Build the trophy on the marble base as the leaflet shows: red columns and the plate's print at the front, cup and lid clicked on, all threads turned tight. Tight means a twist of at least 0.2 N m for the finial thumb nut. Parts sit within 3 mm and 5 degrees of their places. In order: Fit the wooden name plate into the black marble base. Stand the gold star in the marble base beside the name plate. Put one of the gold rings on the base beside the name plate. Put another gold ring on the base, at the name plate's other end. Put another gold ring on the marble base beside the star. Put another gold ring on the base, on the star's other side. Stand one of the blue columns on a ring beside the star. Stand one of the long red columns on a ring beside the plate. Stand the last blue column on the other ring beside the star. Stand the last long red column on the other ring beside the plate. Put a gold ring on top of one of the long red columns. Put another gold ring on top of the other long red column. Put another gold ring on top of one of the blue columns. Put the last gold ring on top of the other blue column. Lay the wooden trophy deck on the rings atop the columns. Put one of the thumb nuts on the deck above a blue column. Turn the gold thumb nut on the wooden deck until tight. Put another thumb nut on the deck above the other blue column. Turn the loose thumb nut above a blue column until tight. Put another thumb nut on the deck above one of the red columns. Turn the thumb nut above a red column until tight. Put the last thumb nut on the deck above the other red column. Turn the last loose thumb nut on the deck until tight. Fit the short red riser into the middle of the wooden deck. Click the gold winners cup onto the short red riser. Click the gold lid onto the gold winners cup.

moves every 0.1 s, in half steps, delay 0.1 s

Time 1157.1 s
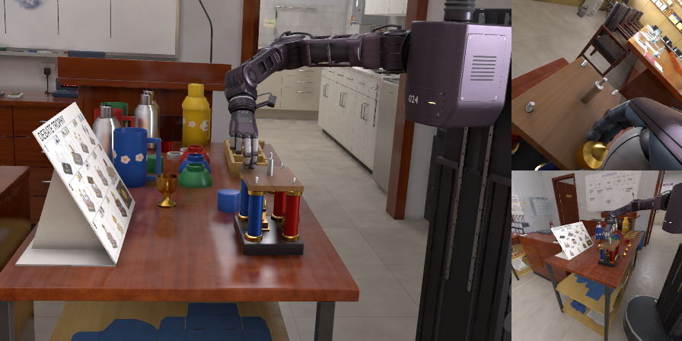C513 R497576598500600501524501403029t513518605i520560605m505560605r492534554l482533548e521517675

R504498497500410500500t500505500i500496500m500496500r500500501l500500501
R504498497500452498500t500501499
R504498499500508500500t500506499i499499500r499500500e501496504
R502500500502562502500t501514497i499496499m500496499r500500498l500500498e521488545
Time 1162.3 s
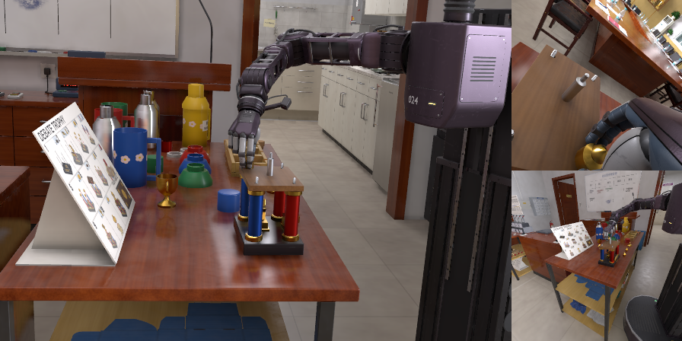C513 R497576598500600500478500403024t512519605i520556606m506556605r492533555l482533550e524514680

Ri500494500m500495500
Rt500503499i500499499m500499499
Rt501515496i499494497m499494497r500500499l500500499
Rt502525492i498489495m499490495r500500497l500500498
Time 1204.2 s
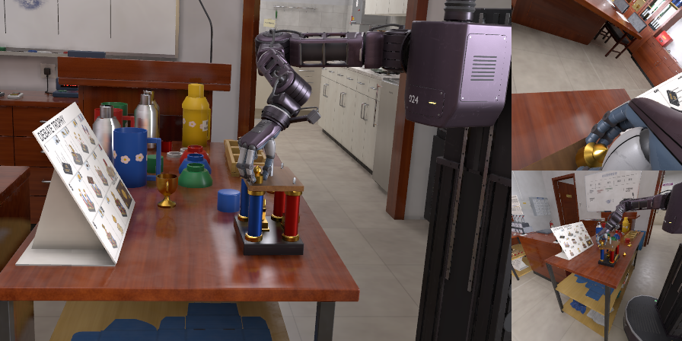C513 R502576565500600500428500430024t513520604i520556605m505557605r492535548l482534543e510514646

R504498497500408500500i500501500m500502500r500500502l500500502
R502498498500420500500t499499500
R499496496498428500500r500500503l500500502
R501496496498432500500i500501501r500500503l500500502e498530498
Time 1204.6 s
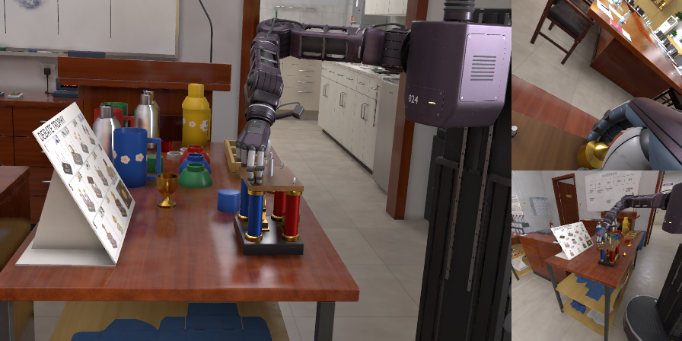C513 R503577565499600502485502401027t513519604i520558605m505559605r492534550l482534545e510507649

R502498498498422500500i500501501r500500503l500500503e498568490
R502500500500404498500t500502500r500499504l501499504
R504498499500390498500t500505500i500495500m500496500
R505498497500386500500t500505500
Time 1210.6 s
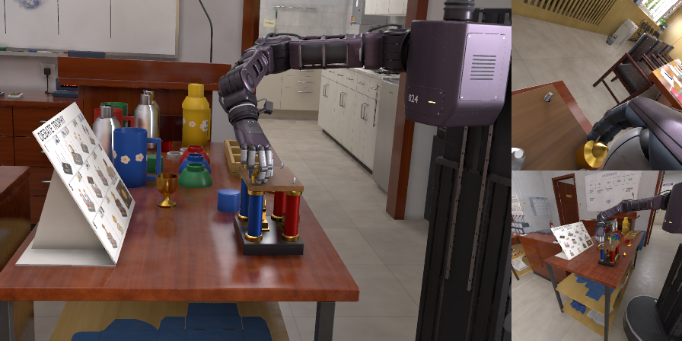C513 R502576565499600500552501415027t512520604i520559605m506559605r492534555l482533549e510518644

R504500499500442500500t501500500i501500500m500501500
R504498499500480502500t501509498i500497499m500498499r500500499l501500499
R504498499502496502500t501517495i499494498m499494498r500500497l501500498
Rt501521493i499492498m499491497
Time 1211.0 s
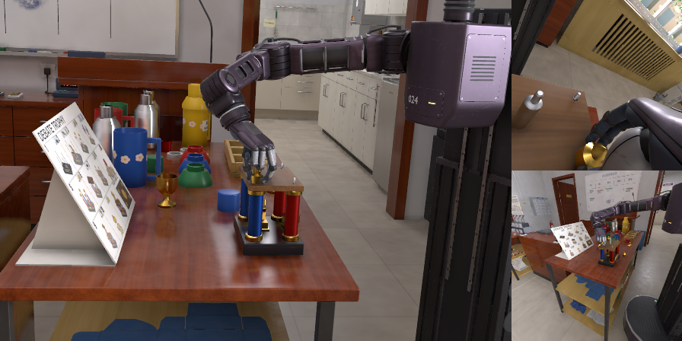C513 R503576565500600499585500448022t513522604i520555605m506556605r491534555l482533550e509520633

R504498497i499493498l501500498
Rt501520493i499492498m500492497r500500498l501500498
R504498497500530502500r500500498
R504500497500572502500r500500498l500500498
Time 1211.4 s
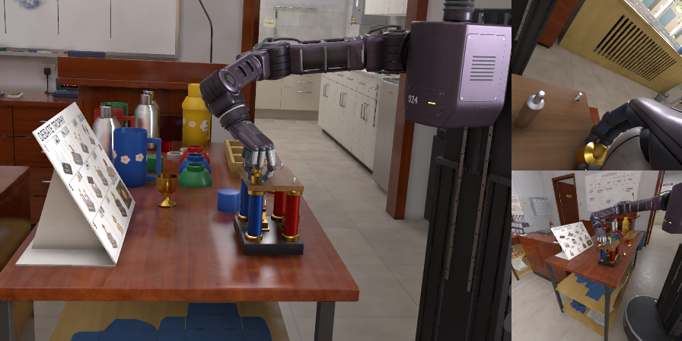C513 R503576565500600500584500446017t513524604i520553605m505554604r492534552l483533547e509520633

R502500498500600502500r500500498l500500498e505476576
R502498498500606500500
R502498498498596500500r500501498l500501498
R500500498498580500500
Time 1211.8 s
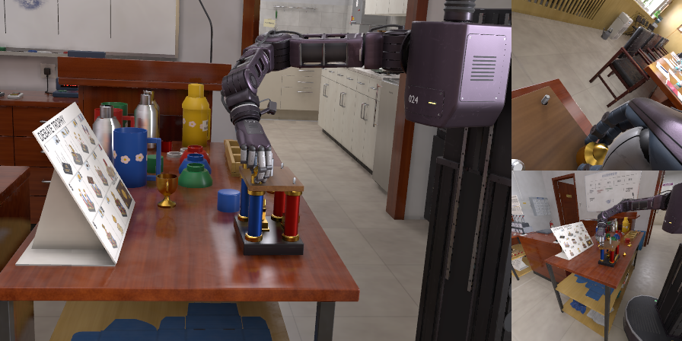C513 R503576565499600501530501405017t513524604i520553605m505555604r492534549l482533545e510515646

R500500498500572500500
R502498498500572498500
R502500498500574498500r500501499l500501499
R500500498500578500500
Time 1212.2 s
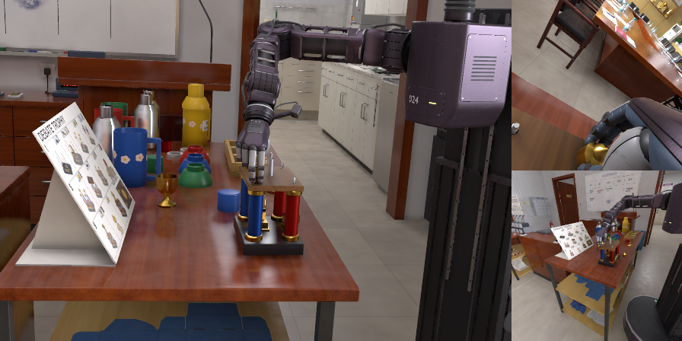C513 R503576565500600501484501401017t513524604i520553605m505555604r492535548l482534544e510509650

R500498498500588502500
R498498498498598502500t502515495i499494498m500493497r500501499
R498498498498582502500t501506498i499497499m500497499r499500500
R500498498498552500500t500499500i500501500m500501500r500499500e495506466
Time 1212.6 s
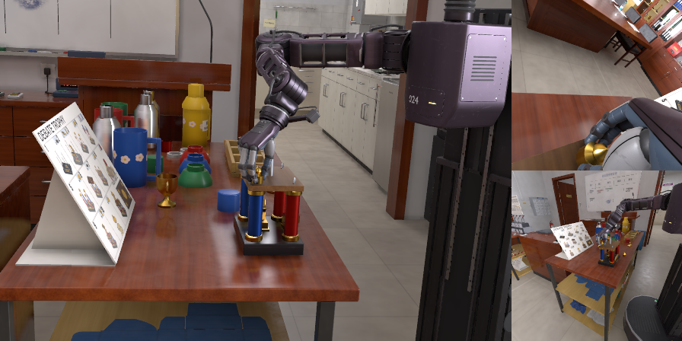C513 R503576565500600500424500435018t513524604i520553605m505555604r492536547l482535543e510515647

R500500500500488500500t499498500i500503500m500503500
R502500500502428500500t500497500i500504500m500504500e505472536
R502500502502404500500m500502500
R504498499500404500500i500502500m500501500
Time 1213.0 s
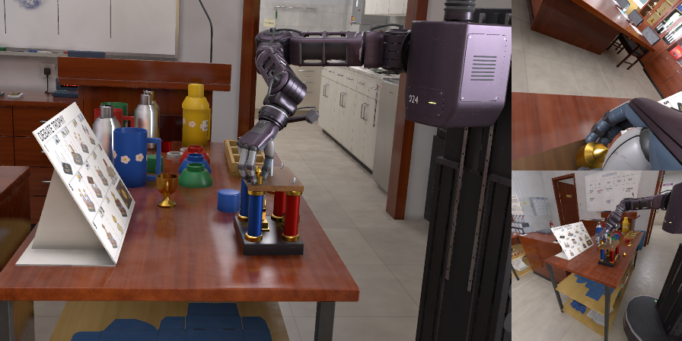C513 R502577565500600501438501421025t513520604i520557605m505558604r492535547l482535543e510514647

R504498497500412500500i500502500r500500502l500499502
R502498498498422500500m500501500
R499496496498430500500r500500503
R499496496498432500500r500499504l501499502
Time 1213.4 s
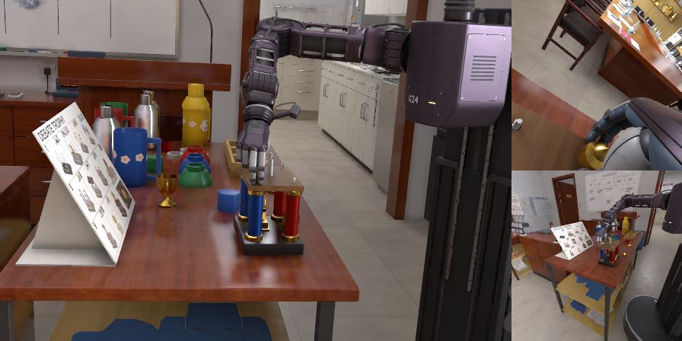C513 R503577565499600501488501401027t513519604i520559605m505559604r492535549l482534544e510507649

R502498498500418500500i500501501m500501501l501498503
R504500499500400498500t500503501i500498501m500498501r500499505l500499505e498580468
R506498499500390498500t500504500i500496500m500496500l500500504
R504500501500390498500t500505500i500494500m500495500e494528418
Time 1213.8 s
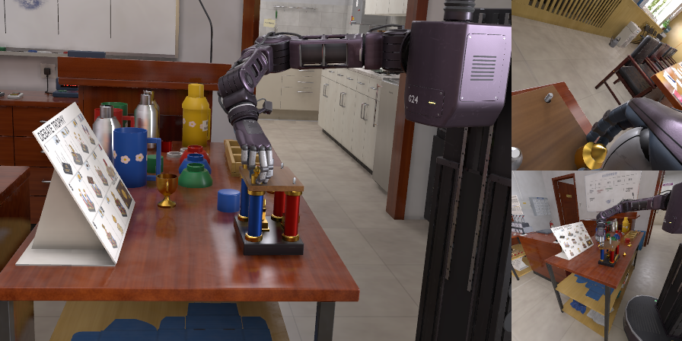C513 R503576565500600501555501416025t513520605i520558606m505558605r492533554l482532549e510516644

R504498497500424500500t500501500i500499500m500499500
Rt500508498i499497499m500498499r500501499l500501499
R504498499500526502500t501516496i499494498m500495498r500500498l500500498
R502500502500574502500t502522493i499491497m499492497r500500497l501500498e502486561
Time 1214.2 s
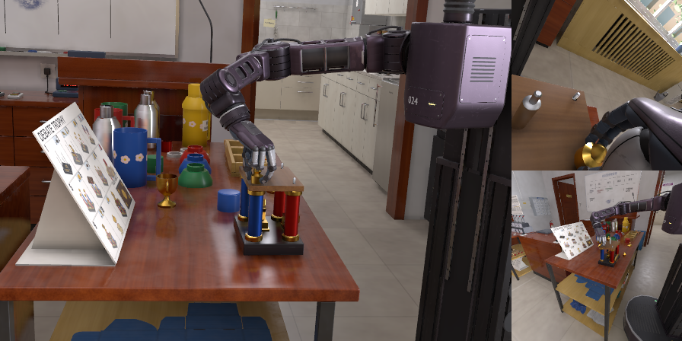C513 R503576564500600500584500445020t513522605i520554605m505555604r492534555l482533549e509520633

R502500500500600502500l501500498
R502498500500606502500t504521493i498490497m500492497r500500498l501500498
R504498497498596500500t504520493m500492497r500500498l500500498
R504498497498584500500i498489497r500500498l500500498e503452526
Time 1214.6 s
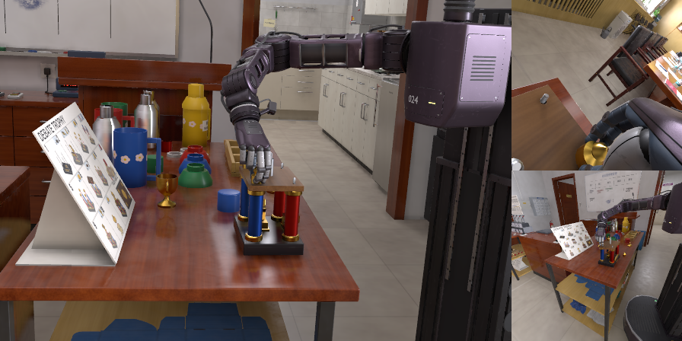C513 R502576565499600501529501404017t511524604i520554605m505554604r492533552l483533547e510516646

R504498499498576500500r500500498l500500498
R504500499500576500500
R504500497500580500500t505520493r500500498l500501498
R504498497498588500500
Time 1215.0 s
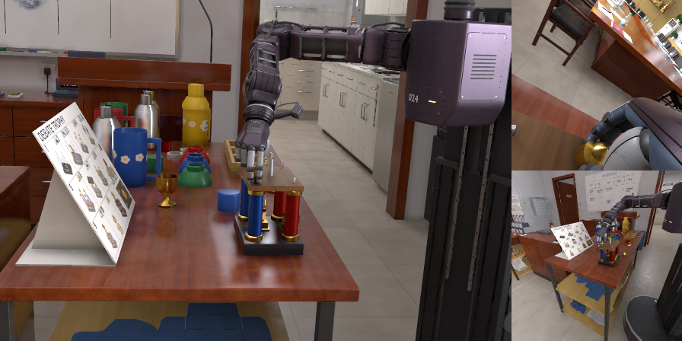C513 R502576565500600501473501404017t511524604i520554605m505554604r492533550l482533545e510509650

R502498498498598502500e498552478
R502498498498592502500t502511497i499494498m500496498
R502498498498570502500t499501500i500499500m500499500r500500501l500500501e495522462
R502498498500522502500t499498500i500502500m500502500e496494482
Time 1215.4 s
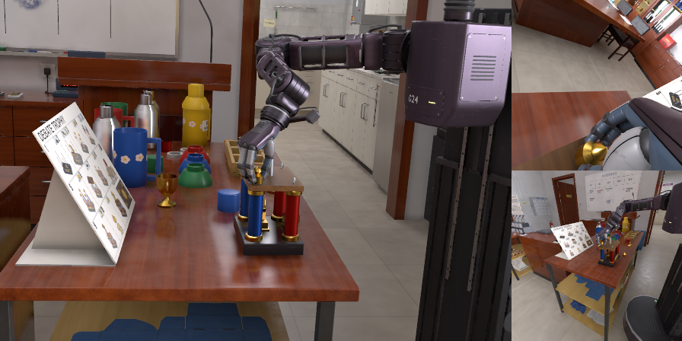C513 R502576565500600500421500439018t512524604i520555605m505554604r492533549l482534543e510517646

R502500498502454502500t500497500i500504500m500504500
R502500500502410500500t501497500i500505500m500505500e507470544
R502498502500402500500m500503500
R504498499500410500500r500500501l500500501
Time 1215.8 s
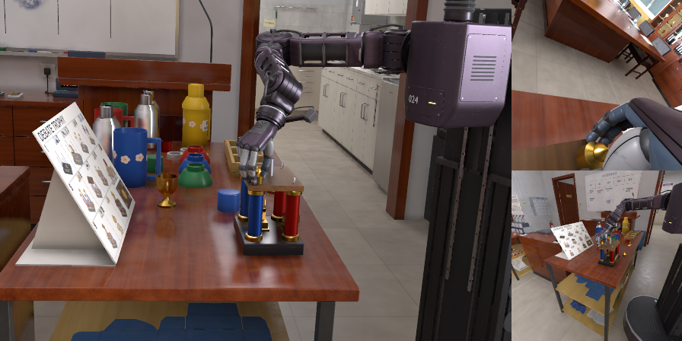C513 R502577565500600501446501416026t511520605i520559605m505558604r492533550l482534544e510515648

R504498497500418500500t501499500m500501501r500500502l500498502
R499498496498426500500l501498503
R499498496498432500500r499501503
R500498498500424500500r499501503e497548486
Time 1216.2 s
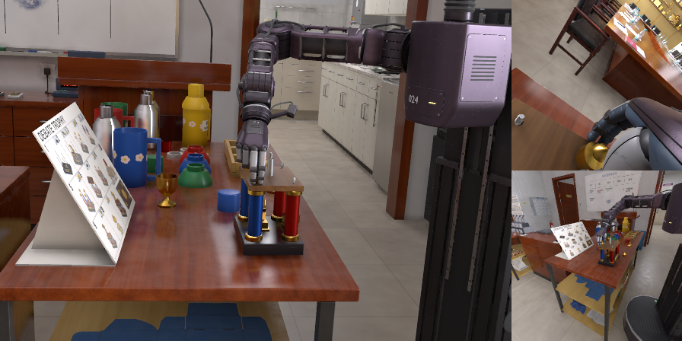C513 R502577565499600500501500400028t512519605i520560605m505560605r492533552l482532547e510509649

R504498499500406500500r500501503l500500501
R504498499500394500500t501506500i500495500m501495500r500500502l500501502
R506498499500386500500l500501502
R506500499500406498500i500495500m500495500e494506420
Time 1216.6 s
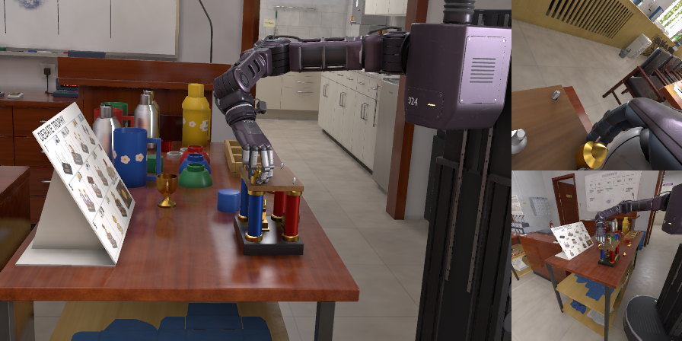C513 R502576565499600500564501423023t512521605i520557605m505557606r492534555l482532549e509518643

R504498497500450500500t500504499i500498499m500498499
R502498500500504502500t500513497i499496499m500496498r500500498l500500499
R502500500502558502500t500521493i499492497m500493496l500500498
R502500500502592502500t500519494i499493498m499493497r500500497l501500498
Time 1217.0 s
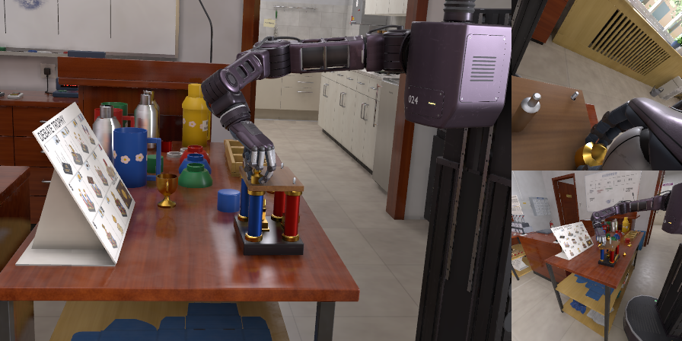C513 R503576565500600499583500444020t513522605i520555605m506555605r492534555l482533549e509519634

R502498500500604502500t501514495i499495498m499495498l501500498e505466568
R502498498498600500500t502515495i499493498m500493498r500500498l501500498
R502498498498584500500t503517495i498492498r500500498l500500498
R502498498500576500500t503519494i498491498m500492497r500500498l500500498
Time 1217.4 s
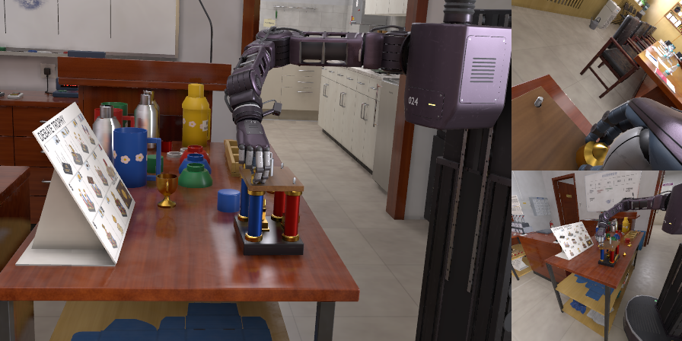C513 R502577565499600501520501402018t512524604i520555605m505555605r492534552l483533546e510513647

R504498497500572498500r500500498l500500498e503492514
R504500497500576498500r500500498l500501498
R502500498498580500500t504519493i499491497r500501498
R502498498498590502500
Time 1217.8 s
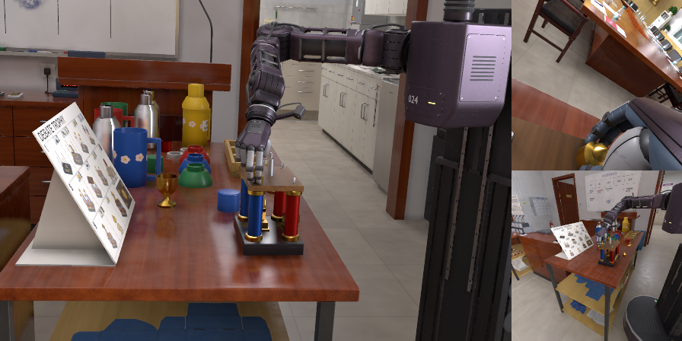C513 R503577565500600501467501406018t511524604i520555605m505555605r492534549l482533544e510510650

R500498498500600500500t504516495i499492498m500493498
R500498498500586500500t502507498i499497499m500497499e493524456
R500498498500558502500t500499500i499501500m500501500r500499501e494504460
R500498498500496502500t500497500i499503500m500503500
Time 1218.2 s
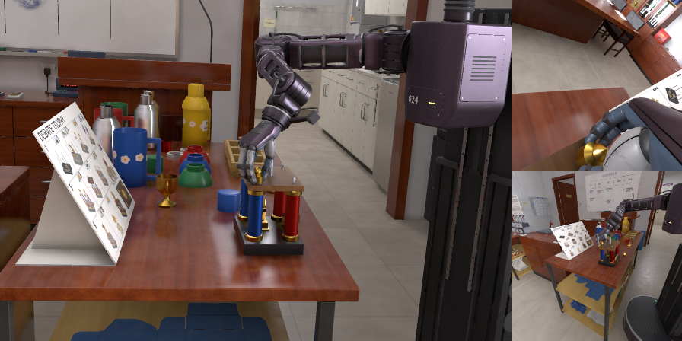C513 R502576565500600499419500442019t511523604i520555605m505555605r492535548l482534544e510517645

R502500500502432500500t500497500i500505500m500505500e505472534
R502502502502404500500i500504500
R502498502502406500500m500502500
R502498500500412500500t501499500r500500503l500499503
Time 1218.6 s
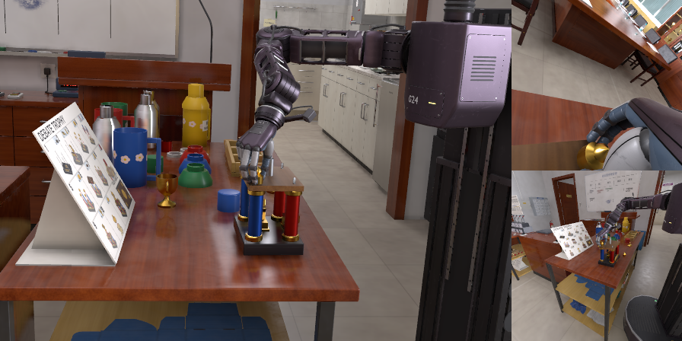C513 R503577565500600500452500412027t511520604i520559605m505559605r492534549l482534544e510512648

R500498498500422500500
R497498496500432500500t502499500r500499503l500501503
R500498498500432500500r500500502l500500503
R502500500500418500500m500501500r500500502l500500503
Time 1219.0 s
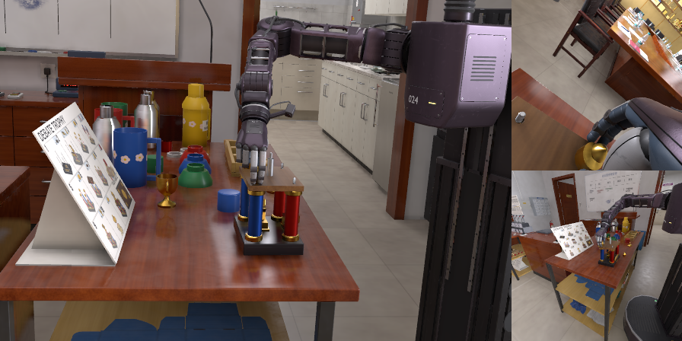C513 R502577565499600501505501400028t512519604i520560605m505560605r492533552l482533547e510507648

R504498499500402500500t500502500i500499500m500498500r500501503e499584474
R506498499500392498500t500504500i500496500m500495500
R504502501500388498500t500504500e494528418
R504498497500418500500t500504500i500496500m500495500
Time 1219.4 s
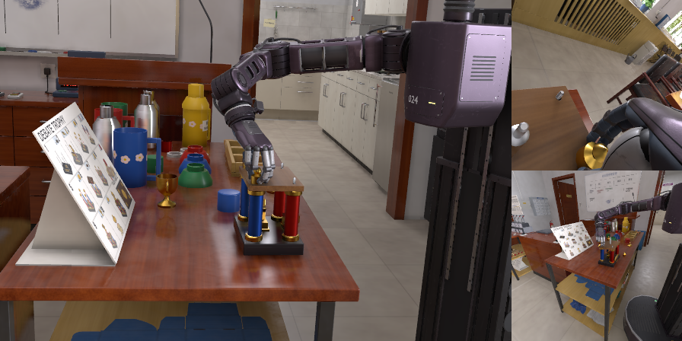C513 R503577565500600500569500427023t513521604i520557605m505557605r492534555l482533549e510520642

R504496497500462502500t501500500i500501500m500499500
R504498499t500509498i500498499m500497499r500500499
Rt500517495i499494498m500494497r500500497l500500498
Rt501521493i499491497m500492496l501500498
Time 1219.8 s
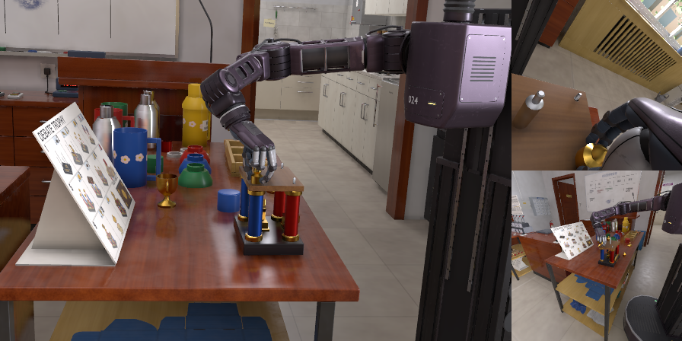C513 R503576565500600499586500448020t513522604i520555604m505554605r492534555l482533549e509520633

R504498497500514500500i499493498r500500498
R502498498500552500500i499493498m499491496r500500498l501501498
R502498498500588502500t501520494m499491497r500500498l500500498e504482571
R502498498500604502500r500500498l500500498
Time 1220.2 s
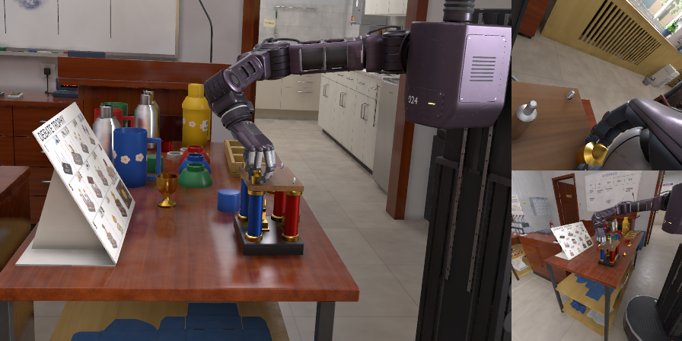C513 R503577565500600500577500436018t514523604i520553604m505554604r492534552l483533547e509520637

R500500498500600500500r500500498l500500498
R500500498498588500500e503454536
R502500498498578500500i499492498r499500498l500501498
R502500498500576498500e503478514
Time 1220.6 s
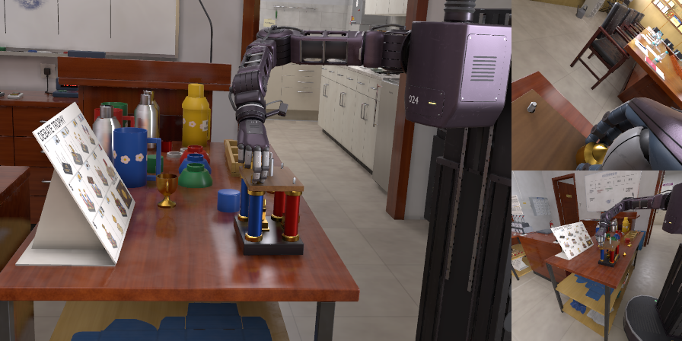C513 R503577565499600501516501401017t514524604i520553604m505554605r492534550l482534545e510512648

R502500498500576498500
R500500498500576500500m500490496r500501499l500501499
R500500498498584500500
R500500498498596500500
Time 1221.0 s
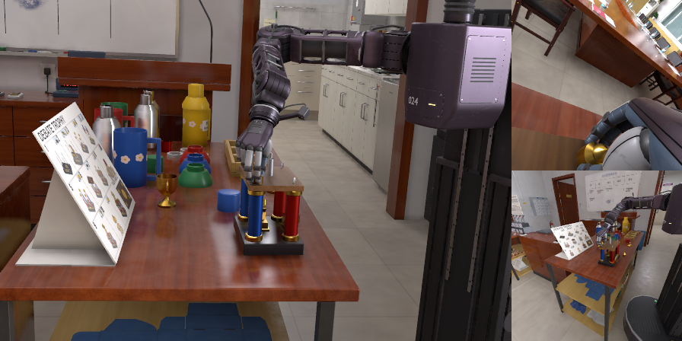C513 R503576565500600501456501410017t513524604i520553605m505554605r491534548l482535543e510511650

R498498500498590500500t501510497i499496499m500495498
R500498500500566502500t499500500i499500500m499500500r500499500e494510460
R500500498500514502500t500498500i500502500m500502500e497490486
R502500500502448500500t500497500i500504500m500504500
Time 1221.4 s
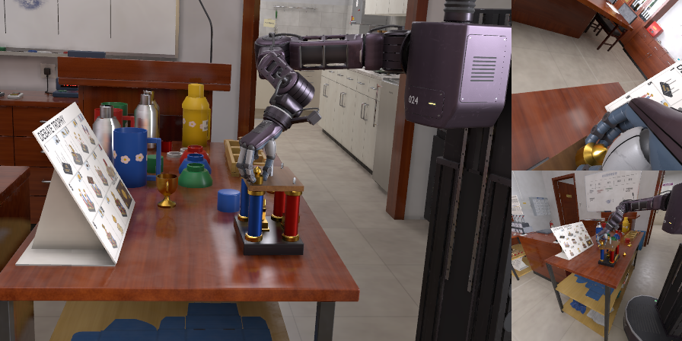C513 R503576564500600500417500445020t513522605i519554605m505555605r492534548l482535543e509517644

R502500502502410500500t500497500i500504500m500504500e506468542
R502498500500404500500i500502500m500503500
R504498497500408498500i500501500m500502500r500500501l500499501
R504498497500418498500r500500503
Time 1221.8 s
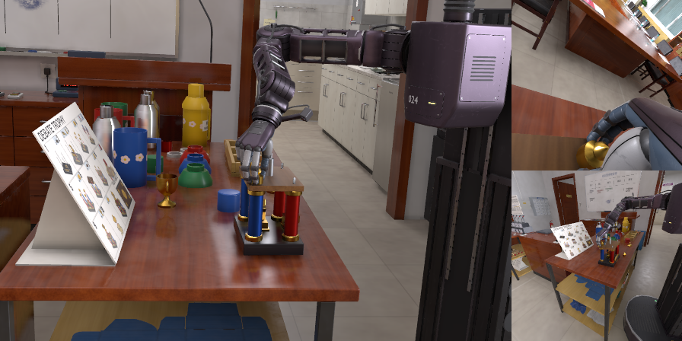C513 R503577565500600501461501408027t513519605i519558605m505559605r492534548l482535543e510511649

R499496496498428500500
R499496496498432500500i500501500r500500503l500500501e498532500
R502498498498424500500r500500503l501499504e499568496
R502500500500408500500i500501500r500500503
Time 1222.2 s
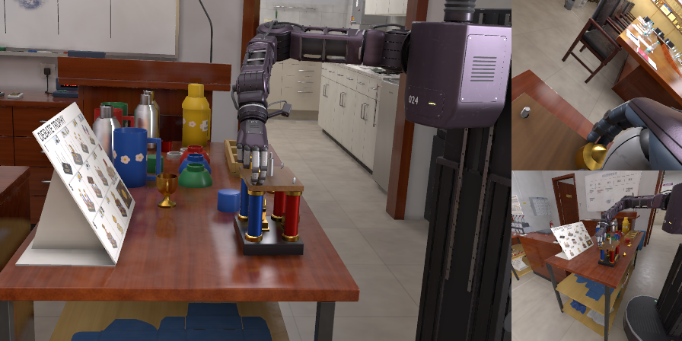C513 R503577565500600501514501401028t513518605i519559605m505560605r492533551l482534544e510509648

R504498499500394500500t500506500i500497501m501495500r500500504l501499505
R505498497498386498500
R504498497498404498500t500506500i500496500m500495500l500500502e495512422
R504498497500450500500t500503499i500499499m499500500
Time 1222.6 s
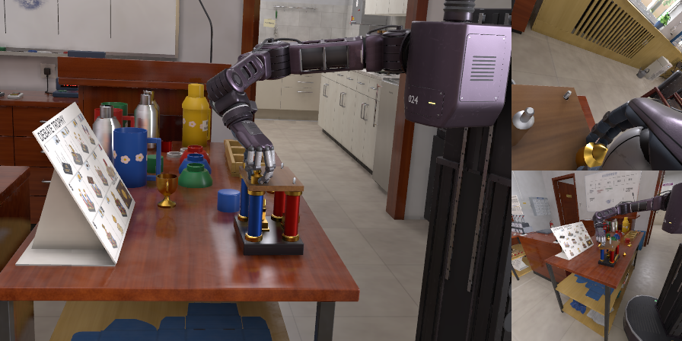C513 R503577565500600499578499437022t513521605i519556606m506556605r492533555l483533550e509520638

R504498499502504502500t500511497i500496499m500497499r500501498l500500499
R502500500502558502500t501518494i499493498m500494497r500500497l500500498
R502500500500592502500t502522493i499492498m500492497
R502498500500606502500t503520493r500500498l501500498e506466572
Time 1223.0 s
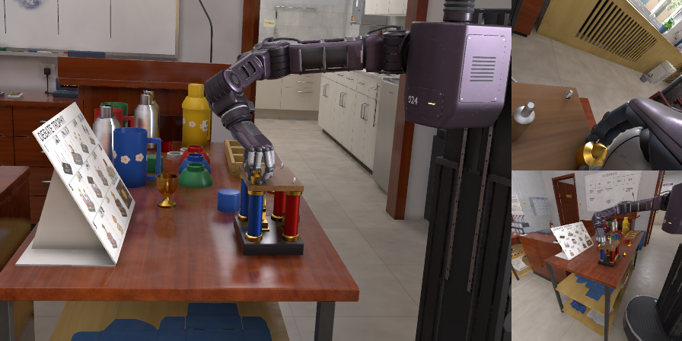C513 R502577565500600500575500433019t512523604i520554605m505554605r492534554l482533549e509520637

R502498498500600502500t504521493i499490497m499492497r500500498l501500498
R504498497498586500500r500500498
R504498497498578500500r500500498l500500498
R504498499498576500500e503492516
